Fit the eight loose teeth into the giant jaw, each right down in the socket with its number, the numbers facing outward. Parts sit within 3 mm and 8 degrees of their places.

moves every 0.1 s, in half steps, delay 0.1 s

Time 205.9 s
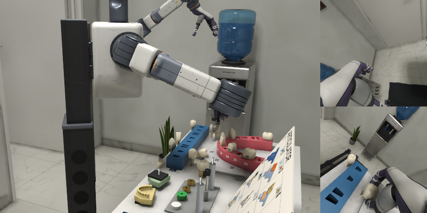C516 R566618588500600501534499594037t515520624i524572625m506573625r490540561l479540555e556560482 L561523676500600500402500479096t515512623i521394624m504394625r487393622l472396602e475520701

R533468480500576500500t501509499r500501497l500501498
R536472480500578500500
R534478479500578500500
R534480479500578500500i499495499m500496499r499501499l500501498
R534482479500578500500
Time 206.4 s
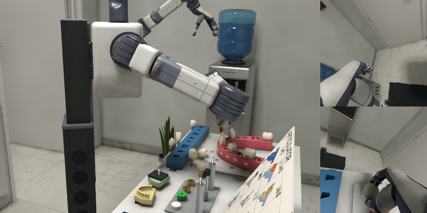C516 R574611582500600500584500555037t515520625i524572625m506573625r491541558l479541552e555563484 L561523676500600500402500479096t515512623i521394624m504394625r487393622l472396602e475520701

R533484480497578501500
R533486480497578501500r500501499e517488553
R533488480497578501500e527462552
R536488480499578502500e532442552
R534488479500578500500e529438553
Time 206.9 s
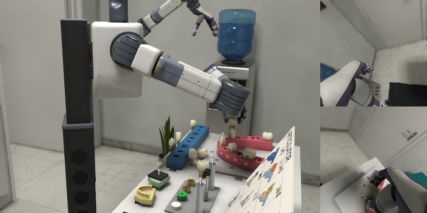C516 R583607577500600500600500491037t515520625i524572625m506573625r490542556l478542551e559562494 L561523676500600500402500479096t515512623i521394624m504394625r487393622l472396602e475520701

R534488479500578500500e524438550
R534490479497578501500e519442554
R534492479499578502500e515444552
R534494479500578500500e512446549
R534494479500578500500e508448545
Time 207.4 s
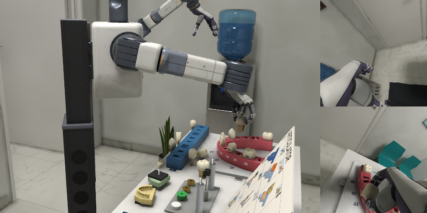C516 R591605572499600500573500431037t515520625i524572625m506572625r490542556l478542551e564548507 L561523676500600500402500479096t515512623i521394624m504394625r487393622l472396602e475520701

R534494479500578500500e505452550
R534496479500578500500e502456550
R534498479500576500500e500460549
R533502480500572500500e498472546
R529504483500564500500e496490537 Le500502500
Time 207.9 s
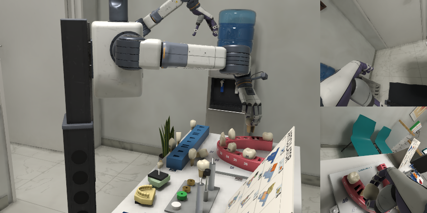C516 R600604566500600500515500401037t515520625i524572625m506572625r490542556l478542551e565536518 L561523676500600500402500479096t515512623i521394624m504394625r487393622l472396602e475520701

R523508486500550500500
R512510491500532500500
hold
R503502499500504500500
hold
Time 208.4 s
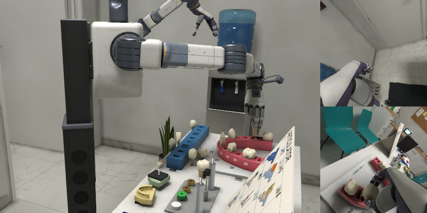C516 R604606564500600500483500401037t515520625i524572625m506572625r490542556l478542551e564537524 L561523676500600500402500479096t515512623i521394624m504394625r487393622l472396602e475520701

R500500500
hold
R500506500502496501500
R502512501502494501500
R502516501
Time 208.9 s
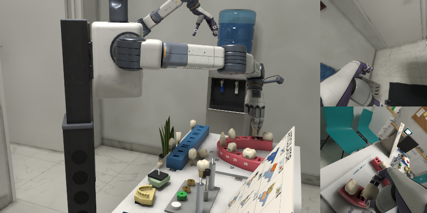C516 R604607564499600501485501401037t515520625i524572625m506572625r490542556l478542551e564537524 L561523676500600500402500479096t515512623i521394624m504394625r487393622l472396602e475520701

R501516503
R502516501
R500518500
hold
hold
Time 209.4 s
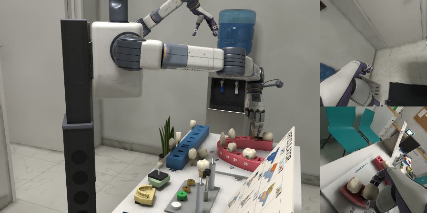C516 R604611564499600501486501401037t515520625i524572625m506572625r490542556l478542551e564539525 L561523676500600500402500479096t515512623i521394624m504394625r487393622l472396602e475520701

R500500500502500501500
hold
hold
R500510500
R501520498
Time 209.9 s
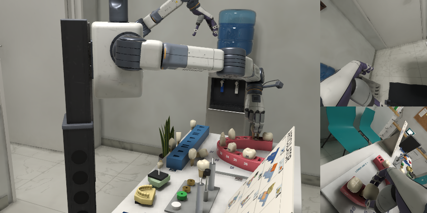C516 R604611564498600502486501401037t515520625i524572625m506572625r490542556l478542551e564539525 L561523676500600500402500479096t515512623i521394624m504394625r487393622l472396602e475520701

R500530500
R500530500
R500526500
R500518500
hold
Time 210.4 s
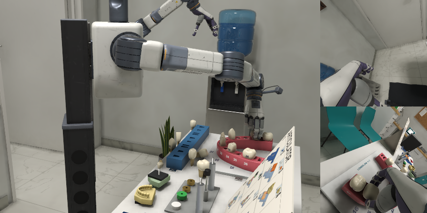C516 R604618564498600502486501401037t515520625i524572625m506572625r490542556l478542551e563543526 L561523676500600500402500479096t515512623i521394624m504394625r487393622l472396602e475520701

hold
R500502500
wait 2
R500504500t501505500i500498500m500498500
Rt500501500i500500501m500500501
R500500500t500498500i500502500m500502500
R500494500t500496500i500504500m500504500
R500474500t500495499i500505499m500506499r500499502l500499501
R496454500t500497500i500504500m500504500r500497503l501497503
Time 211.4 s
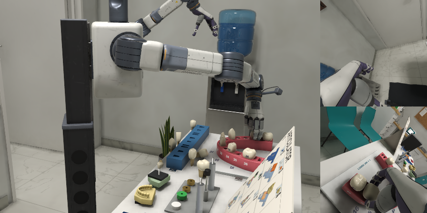C516 R604618564498600502486501401042t515517625i524574625m506575625r490542556l478542551e563543526 L561523676500600500402500479096t515512623i521394624m504394625r487393622l472396602e475520701

R465450500500496500500t500499500r500499506l500498505
R432458501500492500500t500506500i500495500m500495500r500500508l501499507e511450460
R403474502498490499500i500495500m500495500e508450460
R391484502498490499500t500506500i500495500m500495500e507450474
R384496502499490502500t500504500i500495500m500495500r500500501l500500501e503466480 Le500504500
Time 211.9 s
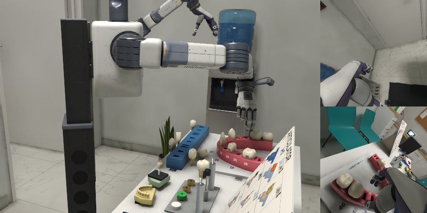C516 R593608564499600501490501400041t515519624i524574625m506575625r490540565l479539558e565534519 L561522676500600500402500479096t515512623i521394624m504394625r487393622l472396602e475520701

R387496501499490502500t500504500
R387500501499488502500t500504500m500498500
R387502501499488502500t500502500
R386504503499488502500
R386506503500490500500
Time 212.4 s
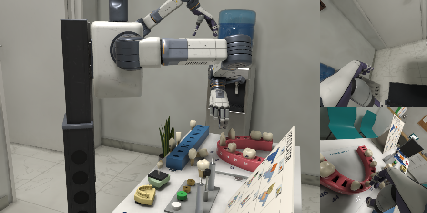C516 R565608565500600501500501400030t515524625i524569625m506570625r490540566l479539559e566529516 L561523676500600500402500479096t515512623i521394624m504394625r487393622l472396602e475520701

R386508503500490500500
R389510502499490502500
R391512502499488502500
R398516501499488502500
R417520501500492500500
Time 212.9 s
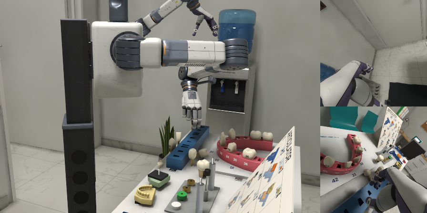C516 R538610565500600500510500400030t515524624i524569625m506570625r490540566l479539559e565533523 L561523676500600500402500479096t515512623i521394624m504394625r487393622l472396602e475520701

R442522500500496500500
R469516500
hold
hold
R500500500
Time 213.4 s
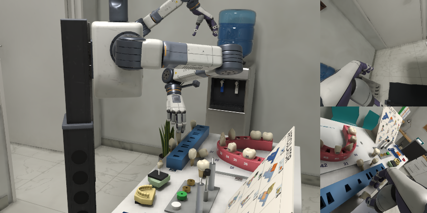C516 R525613565500600500514500401030t515524624i524569625m506570625r490540566l479539559e563538530 L561523676500600500402500479096t515512623i521394624m504394625r487393622l472396602e475520701

hold
R499510502500504500500
R499528502500510500500
R501542503499512502500t500505500i500495500m500495500
R501544503499508502500
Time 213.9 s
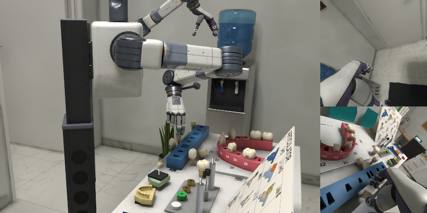C516 R524617565500600500509500400030t515525624i524569625m506570625r490540566l479539559e563539530 L561523676500600500402500479096t515512623i521394624m504394625r487393622l472396602e475520701

R499534502t500505500i500495500m500495500
Rt500504500i500495500m500495500
Rt499500500i500499500m500499500
R500500500t500505498i499497499m500498499r500500499l500500499
Rt500508498i499496499m500497499r500500497l501500497
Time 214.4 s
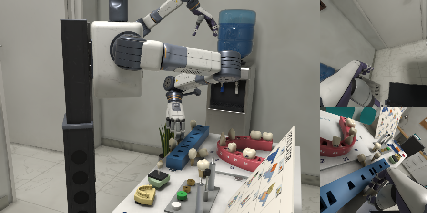C516 R524622566499600500507500400018t515530625i524563625m506563625r490540566l479539559e562544531 L561523676500600500402500479096t515512623i521394624m504394625r487393622l472396602e475520701

hold
Rr500500497l501501497
R500496500m500497499r500500497
R503478499r500500497l500500498
R510454499500498500500r500500497l500500498
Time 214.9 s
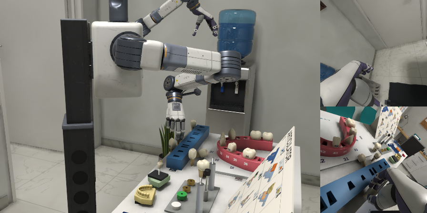C516 R524622566499600500507500400015t515532624i524562625m507562625r490540561l479540555e562544531 L561523676500600500402500479096t515512623i521394624m504394625r487393622l472396602e475520701

R525430497500492500500
R545416495500486500500e512422477
R566418491498478499500r500501499l500501499e509398470
R583428490498474499500e504400463
R596442488498470499500e502420450
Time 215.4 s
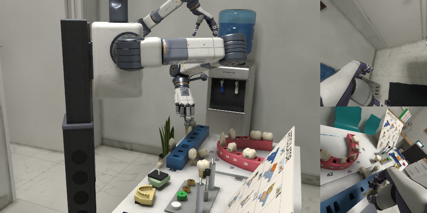C516 R535604564500600500518500402015t515532624i524562625m507562625r490541559l479540553e564529526 L561523676500600500402500479096t515512623i521394624m504394625r487393622l472396602e475520701

R604454486498468499500r499501499l500501499
R610468485499464497500
R610484485499464497500
R604506486499466497500e496464465
R596524488498470499500e495472481
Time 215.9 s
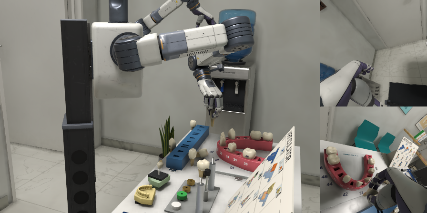C516 R561596561500600499545499411015t515532624i524562625m507562625r490542558l478542552e564515513 L561523676500600500402500479096t515512623i521394624m504394625r487393622l472396602e475520701

R568536492500478500500
R538544495500486500500
R515532498
hold
R499502502
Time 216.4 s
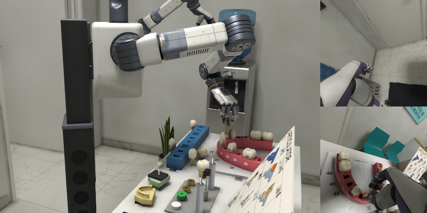C516 R573603559500600499557499418015t515532624i524562625m507562625r490542558l478542552e564514511 L561523676500600500402500479096t515512623i521394624m504394625r487393622l472396602e475520701

hold
hold
hold
R500506500501508498500
R500512500501514498500
R500516500
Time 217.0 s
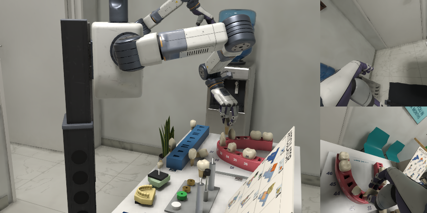C516 R573604560501600499556499417015t515532624i524562625m507562625r490542558l478542552e564515511 L561523676500600500402500479096t515512623i521394624m504394625r487393622l472396602e475520701

R500516500
R500516500
R500516500
R500516500
R500518500
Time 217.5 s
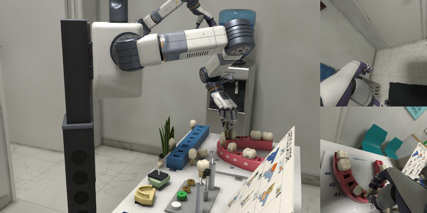C516 R573608560501600499552498415015t515532624i524562625m507562625r490542558l478542552e565518512 L561523676500600500402500479096t515512623i521394624m504394625r487393622l472396602e475520701

R500522500
R501528498
R501530498e504528498
R500530500e504540493
R500526500e503538495
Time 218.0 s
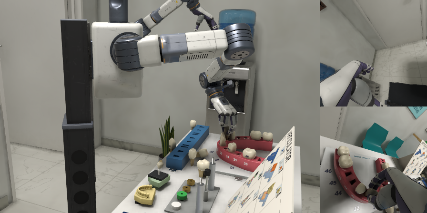C516 R573613559501600499552499415015t515532624i524562625m507562625r490542558l478542552e565522513 L561523676500600500402500479096t515512623i521394624m504394625r487393622l472396602e475520701

R500520500
hold
hold
hold
R500502500
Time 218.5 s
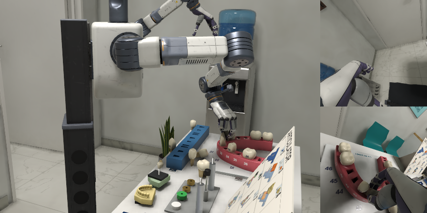C516 R573617559501600499552498415015t515532624i524562625m507562625r490542558l478542552e566527513 L561523676500600500402500479096t515512623i521394624m504394625r487393622l472396602e475520701

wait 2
Rt501504499
Rt500501500i500499500m500499500
R500500500t500499500i500501500m500501500
R500494500t500497500i500503500m500503500
R500476500t500496500i500505500m500505500
R498456496500504500500
R483448482500516500500t500497500m500502500r500499504l500499504
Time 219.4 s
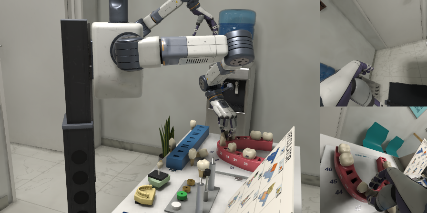C516 R573614559501600499552499414022t515528624i524566625m507566625r490542558l478542552e566526512 L561523676500600500402500479096t515512623i521394624m504394625r487393622l472396602e475520701

R463454465500532500500t500495500i500505500m500504500l500499503
R442470446500548500500t500492500i500508500m500507500l501498505
R430488434500560500500r500500502
R423502427502566501500r500500502l501499503
R421508426501566503500r500500502l500500502
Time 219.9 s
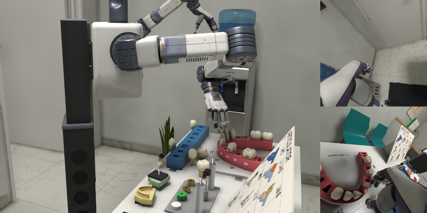C516 R561606548502600499519499402039t515520624i524574626m507574625r490541563l479539557e565523504 L561523676500600500402500479096t515512623i521394624m504394625r487393622l472396602e475520701

R419512425501566503500r500500502
R421516426499566502500r500500502l500500501
R423520430500564500500e484520422
R431524437500558500500e481520427
R446528451501546503500e482522437
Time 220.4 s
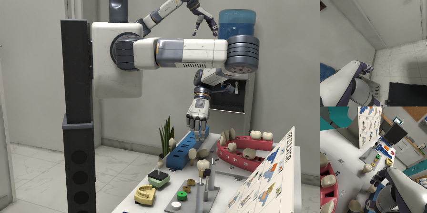C516 R542610531501600500465500406040t515519624i524575626m507574625r490541565l478539559e563528487 L561523676500600500402500479096t515512623i521394624m504394625r487393622l472396602e475520701

R463528465501532503500e485520456
R483518482499516502500
R494508494500506500500
hold
hold
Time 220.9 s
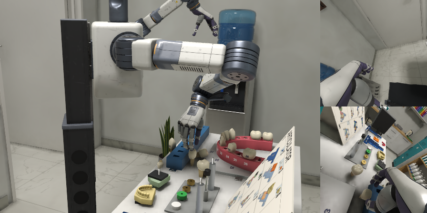C516 R535614524500600500447500415040t515519624i524575626m507574625r490541565l478539559e560532478 L561523676500600500402500479096t515512623i521394624m504394625r487393622l472396602e475520701

hold
R498518499500496500500
R497536501500492500500t500505500i500494500m500495500
R497546501
R499540502t500505500i500494500m500495500
R500526500t500504500i500494500m500495500
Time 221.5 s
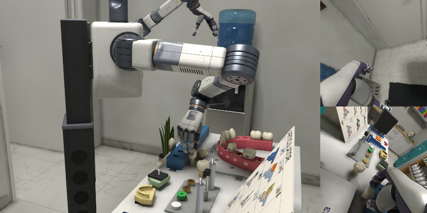C516 R535620524500600500450500413032t515523624i524570626m507571625r490541565l478539559e561535479 L561523676500600500402500479096t515512623i521394624m504394625r487393622l472396602e475520701

Rt500504500i500494500m500495500
Rt500499500i500499500m500498500
Rt501504499i499498499
Rt501508498i499497499m500498499r500500497l501500497
hold
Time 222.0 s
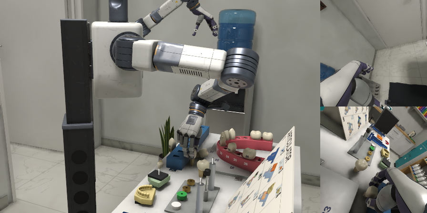C516 R535623524500600500450500413027t515524624i524566626m507567626r490541565l478539559e561537480 L561523676500600500402500479096t515512623i521394624m504394625r487393622l472396602e475520701

Rt501508499i500496499m500497499r500500497
R503488502500498500500i500495499r500500497l501500498
R511468509500494500500t500507499l501500498
R527444521500488500500r500500497l500500498
R547428538500482500500
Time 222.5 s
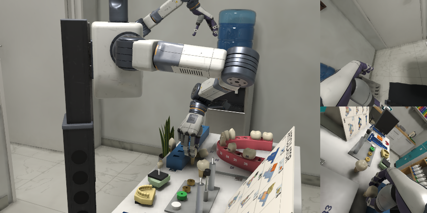C516 R536621525500600500452500412026t515526624i524566626m507567625r490541561l479539555e561536480 L561523676500600500402500479096t515512623i521394624m504394625r487393622l472396602e475520701

R565424551500476500500r500501498l500501498
R577428559500472500500
R582436562500468500500e511448556
R586442566502466501500t501507498r500501499l500501499e508434568
R588450568500464500500e506440571
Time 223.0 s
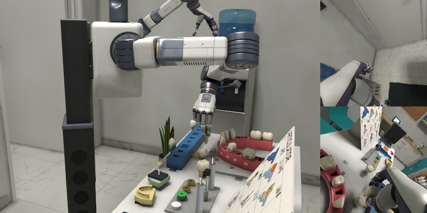C516 R551603537500600500470500404026t515526624i524566626m507567625r490541558l479540553e563524489 L561523676500600500402500479096t515512623i521394624m504394625r487393622l472396602e475520701

R591458570500464500500e501442575
R593470571501464498500e498456572
R596480573501464498500e498474572
R589506569501466498500e502504567
R584536563500468500500e505534561
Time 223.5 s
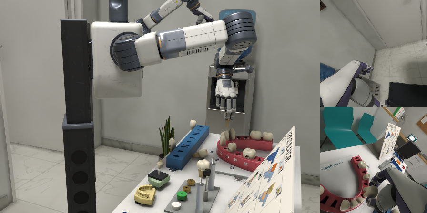C516 R574594554499600501500501400026t515526624i524566626m507567625r490542558l478541552e564512507 L561523676500600500402500479096t515512623i521394624m504394625r487393622l472396602e475520701

R562556547503474499500e507552546
R537562527501484498500
R514550511501494498500
R502530501
hold
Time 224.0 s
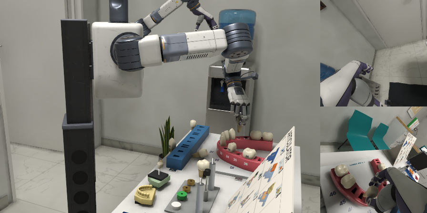C516 R587605565499600501518501402026t515526624i524566626m507567625r490542558l478541552e565521518 L561523676500600500402500479096t515512623i521394624m504394625r487393622l472396602e475520701

hold
hold
R500504500498502499500
R501508503496504500500
R501510503
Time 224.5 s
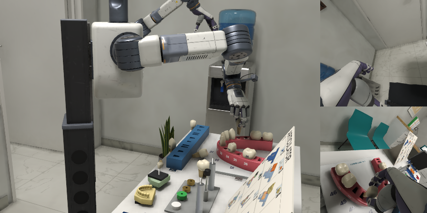C516 R587606564499600501518501402026t515526624i524566626m507567625r490542558l478541552e565522518 L561523676500600500402500479096t515512623i521394624m504394625r487393622l472396602e475520701

R499510502
R500510500
R500512500
R500514500
R500516500
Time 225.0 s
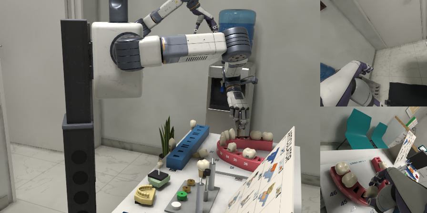C516 R587609565499600499516499401026t515526624i524566626m507567625r490542558l478541552e565524520 L561523676500600500402500479096t515512623i521394624m504394625r487393622l472396602e475520701

R500522500
R500526500
R498530499
R501530498t502507499i499496499m499496499
R501526498
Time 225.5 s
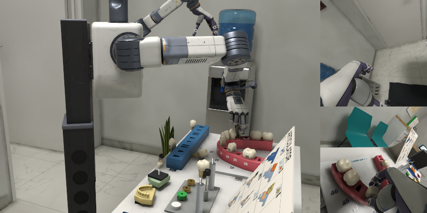C516 R587614565499600499517499401026t515526624i524566626m507567625r490542558l478541552e565528521 L561523676500600500402500479096t515512623i521394624m504394625r487393622l472396602e475520701

R500518500
R500508500
R500504500
hold
hold
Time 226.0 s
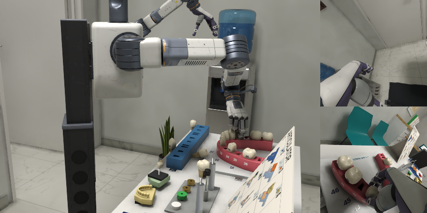C516 R587618565499600499517499401025t516525624i524566626m506566625r490542558l478541552e565530522 L561523676500600500402500479096t515512623i521394624m504394625r487393622l472396602e475520701

Rt500504499i500498499m500499499
R500502500t500500501i500500501m500500501
R500500500t500498500i500502500m500502500
R500492500t500496500i500504500m500504500
R500474500t500495499i500508499m500506499r500500502l500500502
R498454496t500497500i500506500m500505500r500500503
R486442480498498503500i500503500r500499504l501497503
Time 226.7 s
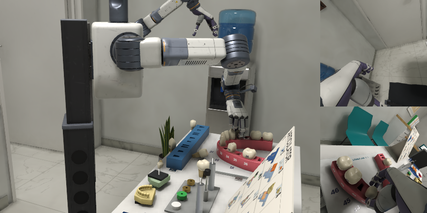C516 R587616565499600499517499401034t515521624i524571626m506570625r490542558l478541553e565529521 L561523676500600500402500479096t515512623i521394624m504394625r487393622l472396602e475520701

R471442459499496506500t500495500i500505500m500506500r500500504l501498503
R457458436498492511500t500494500i500506500m500507500l501499503
R446478420497490512500r500500502l500500502
R439494409496488514500r500500502l500500502
R437502408498488515500l500500502
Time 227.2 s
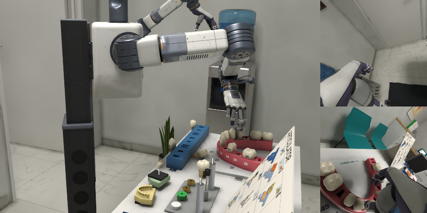C516 R579605553494600498521499402049t515515624i524579626m506579625r490542563l479539557e565520508 L561523676500600500402500479096t515512623i521394624m504394625r487393622l472396602e475520701

R439506409497490517500r500499501
R438510410495490516500r500499501
R438512410495490516500e483494431
R438514410496488514500
R439516411496488514500r500500501
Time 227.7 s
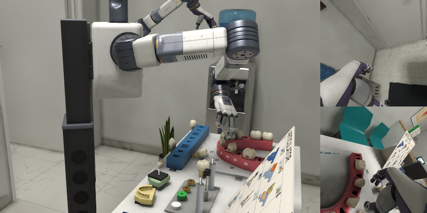C516 R563607530482598494531500405051t515514624i524580626m506580625r490541565l479539559e562518488 L561523676500600500402500479096t515512623i521394624m504394625r487393622l472396602e475520701

R439520411494490513500
R440524414493490515500
R445526422494490513500
R454530437495492511500
R469528455496494507500
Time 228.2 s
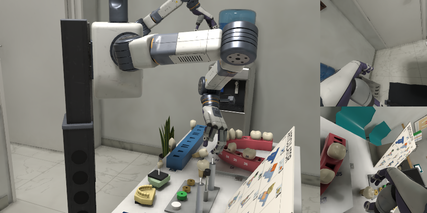C516 R548612509471595488539500408051t515514624i524580626m506580625r490541566l479539559e556520471 L561523676500600500402500479096t515512623i521394624m504394625r487393622l472396602e475520701

R484518476
hold
hold
hold
hold
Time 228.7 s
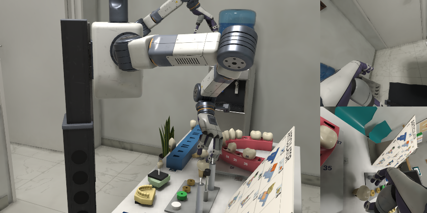C516 R543615503469594486542500409051t515514624i524580626m506580625r490541566l479539559e554522467 L561523676500600500402500479096t515512623i521394624m504394625r487393622l472396602e475520701

R499518502e503520499
R497534501500498500500t500505500i500495500m500495500e503540499
R497542501e504542498
R498538499t500505500i500494500m500495500e504532505
R500524500t500504500i500494500m500495500e504514505
